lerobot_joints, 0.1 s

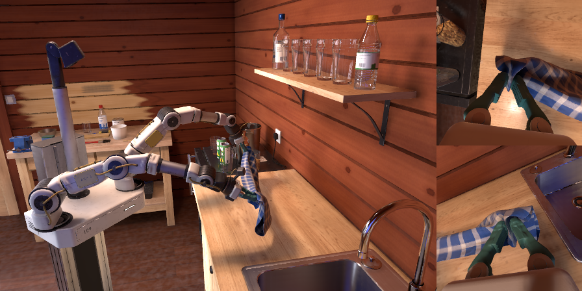R joints -45 63 -16 43 32 15 -17, 639 280 1112, 69 54 -48, 60 -80 -3, 3. L joints 54 41 -13 66 12 45 -32, 350 714 1120, 23 43 -87, 61 -76 -21, 4. Torso joints 711. Camera 1156 -663 1678, -55 77 -32, 82 57 -3
{"right_j1.pos": -44.7, "right_j2.pos": 62.9, "right_j3.pos": -16.3, "right_j4.pos": 43.2, "right_j5.pos": 32.4, "right_j6.pos": 14.6, "right_j7.pos": -17.0, "right_grip.pos": 4, "left_j1.pos": 53.8, "left_j2.pos": 40.6, "left_j3.pos": -13.0, "left_j4.pos": 66.3, "left_j5.pos": 12.1, "left_j6.pos": 44.6, "left_j7.pos": -32.2, "left_grip.pos": 6, "t1.pos": 711.4}

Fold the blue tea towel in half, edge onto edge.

{"right_j1.pos": -43.6, "right_j2.pos": 63.3, "right_j3.pos": -13.5, "right_j4.pos": 42.9, "right_j5.pos": 32.8, "right_j6.pos": 10.7, "right_j7.pos": -19.4, "right_grip.pos": 0, "left_j1.pos": 53.4, "left_j2.pos": 40.9, "left_j3.pos": -13.2, "left_j4.pos": 65.2, "left_j5.pos": 12.0, "left_j6.pos": 43.7, "left_j7.pos": -31.7, "left_grip.pos": 8, "t1.pos": 711.4}
